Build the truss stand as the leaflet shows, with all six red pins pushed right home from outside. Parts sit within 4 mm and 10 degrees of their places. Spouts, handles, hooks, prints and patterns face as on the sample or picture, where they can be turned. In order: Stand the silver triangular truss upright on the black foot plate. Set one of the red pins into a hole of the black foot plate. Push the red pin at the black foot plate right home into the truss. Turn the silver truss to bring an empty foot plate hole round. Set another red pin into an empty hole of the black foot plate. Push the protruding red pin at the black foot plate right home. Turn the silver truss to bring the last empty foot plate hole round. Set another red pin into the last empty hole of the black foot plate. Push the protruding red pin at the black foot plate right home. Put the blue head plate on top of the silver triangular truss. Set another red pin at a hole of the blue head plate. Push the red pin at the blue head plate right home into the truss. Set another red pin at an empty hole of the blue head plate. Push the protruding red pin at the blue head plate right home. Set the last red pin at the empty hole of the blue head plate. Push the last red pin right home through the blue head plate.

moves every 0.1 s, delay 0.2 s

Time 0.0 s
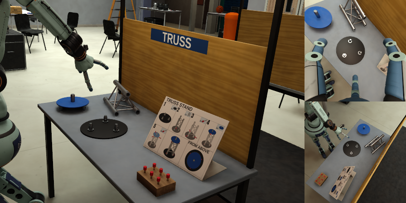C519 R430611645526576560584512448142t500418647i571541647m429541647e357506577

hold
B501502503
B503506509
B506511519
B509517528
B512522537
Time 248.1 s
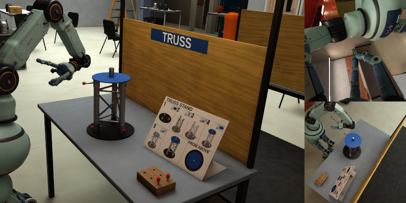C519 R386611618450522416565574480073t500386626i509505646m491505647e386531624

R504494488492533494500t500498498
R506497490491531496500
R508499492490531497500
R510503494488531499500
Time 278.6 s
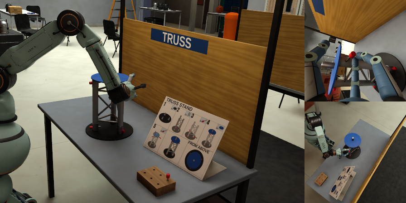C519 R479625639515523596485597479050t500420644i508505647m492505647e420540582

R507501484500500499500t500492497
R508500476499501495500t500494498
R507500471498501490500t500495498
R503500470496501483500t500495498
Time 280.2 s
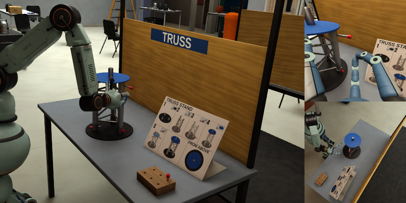C519 R472627617553515584578531445071t500388628i508505647m492505647e416535576

R494492515490507477500t500498498
R496492513493506484500
R498493510496504490500
R499496505498502495500t500501501
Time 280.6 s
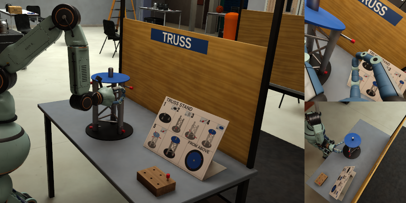C519 R469624623565506576576491435075t500383623i508505647m492505647e415534584

hold
hold
Rt500499500
hold
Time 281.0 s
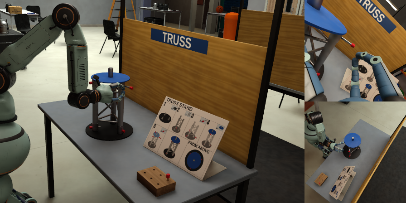C519 R469622625568504574573485434074t500384624i508505647m492505647e414534586

hold
R504500504t500503503
R509500509t500503502
R513501514500499501500t500501501
R516502517500498501500
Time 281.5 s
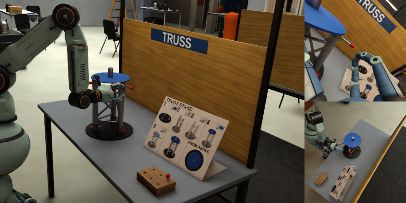C519 R471622626568504574573485433073t500386626i508505647m492505647e414534587

R516502517500499501500t500497498
R513501515
R511500514
R509500513t500501501
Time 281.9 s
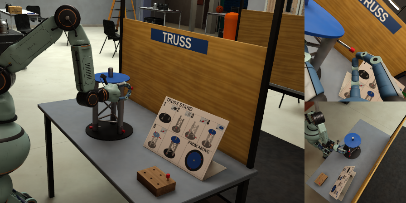C519 R478623633566504575574486435074t500385624i508505647m492505647e415536590

R507500509
R505500505
R502500503
hold
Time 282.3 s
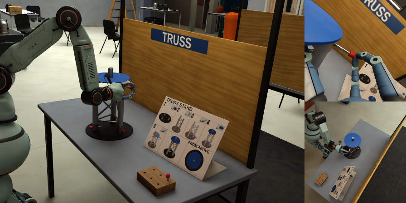C519 R481623637566504575574486435073t500385625i508505647m492505647e415537592

hold
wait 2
R499500501500499500500t500537522i495497500m505497500
hold
R499499501499499499500t500531515i499499499m503499499
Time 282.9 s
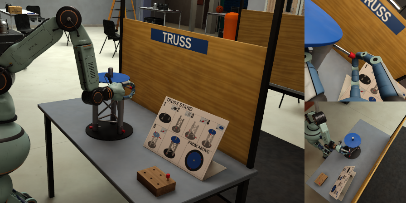C519 R481623638566504575575486435068t500392631i508505647m492505647e415537592

Rt500518509i493494495m508494495
Rt500526510i480484484m521484483
Rt500539512i468476470m533476469
R500499501500499500500t500551511i462474458m539474456
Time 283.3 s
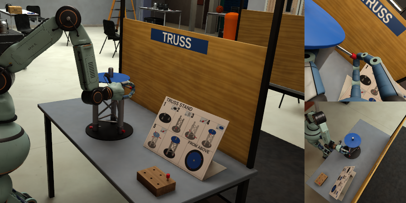C519 R480623639565505576575485436061t500406640i507508648m493508648e415537592

R499499503499497499500i465478462m539479459
R500498502498497498500t500547509i467484465m536485464
R500498501498498498500t500542506i468487467
R499498502498497499500t500541505i469487466m535488465
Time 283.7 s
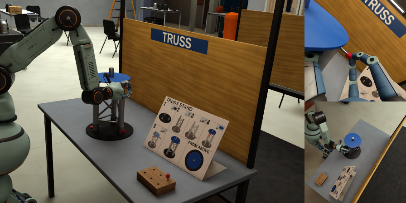C519 R478623640562505578578484439047t500418645i503496643m494495644e415536592

R498498502498497499500t500540505i469486467m534488466
R498499502498498498500i470486467m533487465
R497499503498498498500t500537504i471486468
R496499504498498498500i472486467m532486465
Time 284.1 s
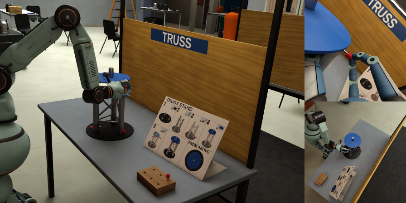C519 R477623641559507581580479444042t500424648i503497643m493496644e414535592

R495499504498498498500i473485468m532486466
R495499504498499498500i473485469m531486466
R495499504498500498500t500531502i474486471
R494500505499500498500t500529502i475486472m530486467
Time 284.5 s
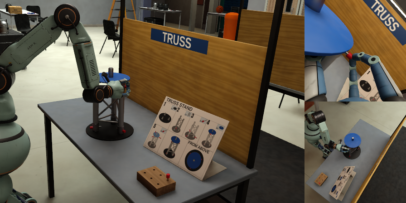C519 R476622642556508582581476447039t500430649i503498642m493496643e413535592

R493500506499500497500t500528502i476485472
R493500506498499497500t500526502i476485473m530486468
R493501506498499497500i477485474
R494501504t500523501i477486475
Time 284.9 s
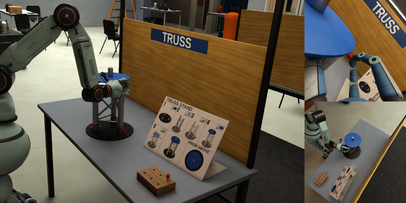C519 R474622644555508583581472449035t500435650i503499641m493497643e413534592

R496501503499501499500t500521501m531487469
Ri477486476
Ri477487477m530488470
Ri478488478m531488470
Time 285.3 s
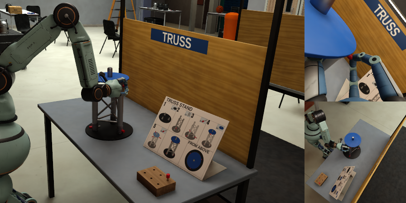C519 R473622644555508583581470449033t500436650i503499641m493497642e412534593

Rm531489471
Ri478488479
Rt500520501i478489479m530490472
Ri478489480
Rt500516501i482491486m526492479
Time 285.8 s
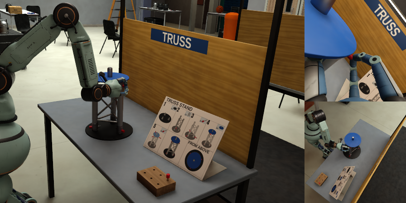C519 R473622644555508583581470449033t500437650i503500641m493498643e412534593

Rt500481495i512504504m489503504
Rt500472491i511504505m484508507
Rt500470489i513506507m482510508
Rt500483494i507504505m489508506
Rt500501501i500501501m504501499
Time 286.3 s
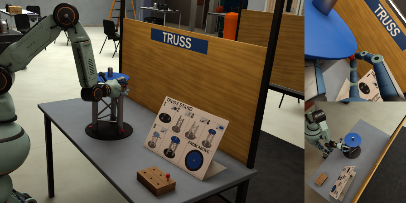C519 R473622645555508583581470449057t500417645i511503644m484503647e412534593

Rt500512505i496499499m511497497
Rt500515505i495499498m512497496
Rt500511503i496500499
Rt500506502m505499499
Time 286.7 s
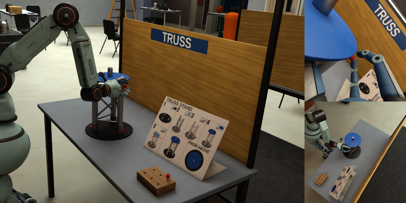C519 R473622645556508583580470449057t500419645i512505647m486505648e412534593

Rt500503501i498500500
hold
Rt500501500m501500500
Ri499500500
R499502498502502503500
R498504496505504505500
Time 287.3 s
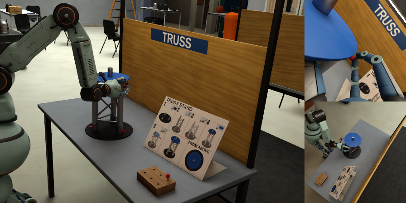C519 R473622645556508583580470449048t500425647i509505646m491505647e412534593

R499504497505504504500
R500501499503502502500
hold
hold
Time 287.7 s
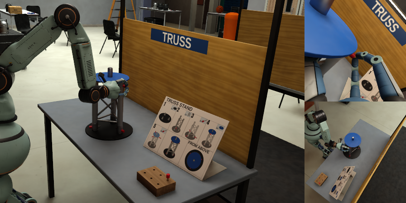C519 R472623644559506581579476444047t500425647i509505646m491505647e413535594

R499500501t500504500i498499500m503499500
R498500501499500499500t500516500i496498500m505498500
hold
Rt500513500i501500500m504498500
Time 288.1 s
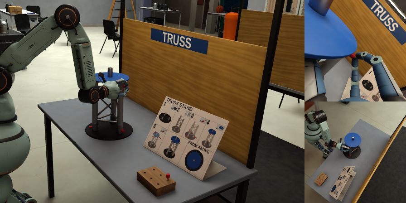C519 R472623644559506580579477443042t500431647i508505647m493504647e413535594

Rt500509500i501500499m503498499
R500500501i493495496m507496496
R500499502498499498500t500518499i479487487m519489486
R500498502497498497500t500531495i468481472m531482471
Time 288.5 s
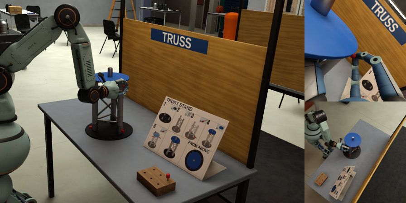C519 R472623644559506580579476444034t500441647i508506647m494504648e413535594

R500498502497498497500t500541491i463477461m538478459
R500498502497498497500i465478462
Rt500539491m538480459
Rm538481460
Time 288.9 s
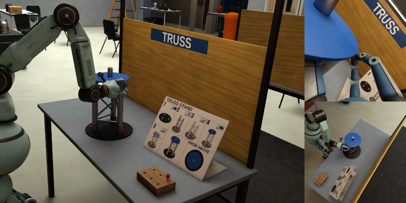C519 R471622644557508582580471447028t500445646i504504645m494501647e412534594

R500499501500500499500i467479463m537481460
Ri468479463
Ri469479463m536481460
hold
R500500500i470479464m535481461
Rt500529495i474482472m532484469
Rt500486500i508502502m497500499
Rt500482498m493502501
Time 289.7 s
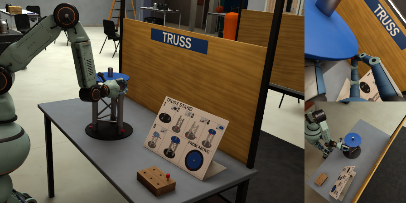C519 R471622645556507582580470448028t500445646i503503644m494501646e412534593

Rt500479497i506502502m493503502
Rt500485498
Rt500494501m500501501
Rt500500502m503500499
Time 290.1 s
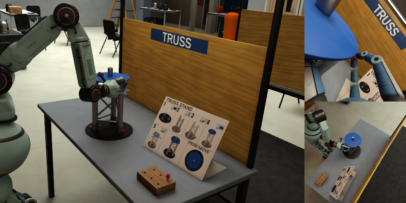C519 R471622645557507582580470448049t500426644i510505646m488503647e412534594

Rt500503502i499500500
Rm503500499
Rt500502501m502501500
hold
hold
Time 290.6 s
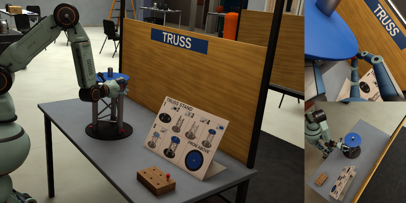C519 R471622645557507582580470448048t500425646i509505646m490504646e412534594

R500499498
R498499495
R494499488
R491499481
R487498474
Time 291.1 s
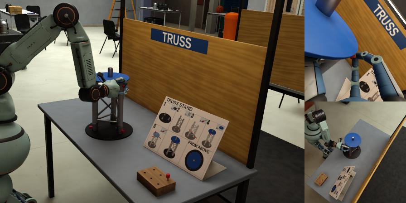C519 R471622643557507582580470448047t500425647i509505646m491505647e412533592

R484498472
R486498477
R491499485
R496500493
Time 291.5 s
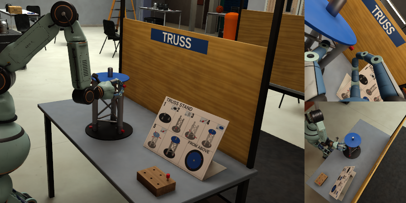C519 R464621632557507582580470447047t500425647i509505646m491505647e412531586

hold
R500500500
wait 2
R503502494500502501500
R506503486500504502500
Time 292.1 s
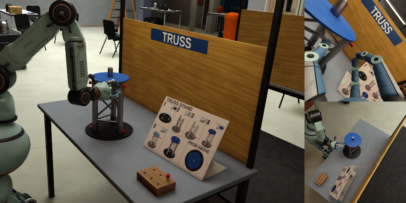C519 R463621629557507582580470448047t500425647i509505646m491505647e412531585

R510506476500506504500
R514508466499509506500
R519510456499512508500
R521511451500514509500
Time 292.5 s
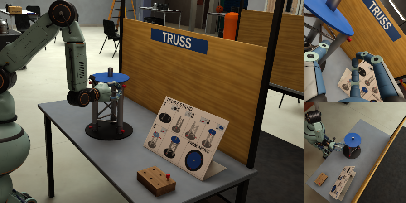C519 R466623621562510578577473442047t500425647i509505646m491505647e413531580

R522513448500514509500
R522513447500515509500
R522513447500515509500
R522513447500515508500
